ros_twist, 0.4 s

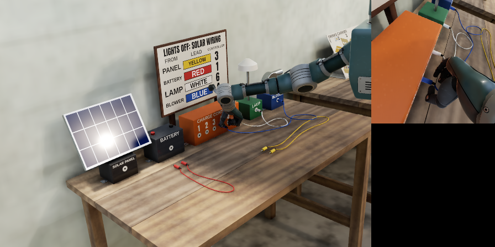R 690 -162 44, 36 5 -93, -30 -94 -17, 13, tips 17 27 106, 17 66 108, 6 43 74, -10 41 65, -22 39 59. Base. Camera -142 1358 770, 53 -76 -37, -84 -54 -8

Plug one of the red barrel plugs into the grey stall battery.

twist: {linear: {x: -0.079, y: 0.020, z: 0.083}, angular: {x: 0.00, y: 0.00, z: 0.00}}
gripper: {position: 0.013}
thumb: {thumb_x: 0.000, thumb_y: 0.000, thumb_z: 0.000}
index: {index_x: 0.000, index_y: 0.000, index_z: 0.000}
middle: {middle_x: 0.000, middle_y: 0.000, middle_z: 0.000}
ring: {ring_x: 0.000, ring_y: -0.002, ring_z: 0.000}
little: {little_x: 0.000, little_y: 0.000, little_z: 0.000}
cmd_vel: {linear: {x: 0.000, y: 0.000}, angular: {z: 0.000}}
